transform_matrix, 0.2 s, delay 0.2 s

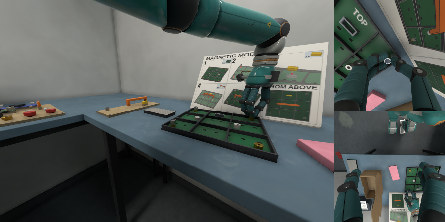R 290 -150 1085, 0 0 -100, 0 100 0, 126, tips 0 -75 146, 12 74 147, -12 74 147. L 643 -3 834, 0 0 -100, 76 -65 0, 4, tips 0 11 145, 12 -10 146, -12 -11 146. Base. Head 33 16. Camera 172 50 941, 81 52 -27, 54 -84 0
right matrix: -1.000 0.000 0.001 0.290 0.000 1.000 0.000 -0.150 -0.001 0.000 -1.000 1.085; gripper: 0.126; thumb: 0.000 -0.075 0.146; index: 0.012 0.074 0.147; middle: -0.012 0.074 0.147
left matrix: 0.646 0.763 0.001 0.643 0.763 -0.646 0.001 -0.003 0.002 0.000 -1.000 0.834; gripper: 0.004; thumb: 0.000 0.011 0.145; index: 0.012 -0.010 0.146; middle: -0.012 -0.011 0.146
base: 0.000 0.000 0.000
head: 0.569 0.273

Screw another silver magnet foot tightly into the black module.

left matrix: 1.000 -0.021 0.007 0.640 -0.021 -1.000 0.000 -0.005 0.007 0.000 -1.000 0.833; gripper: 0.000; thumb: 0.000 0.004 0.142; index: 0.012 -0.004 0.144; middle: -0.012 -0.006 0.144
head: 0.566 0.272
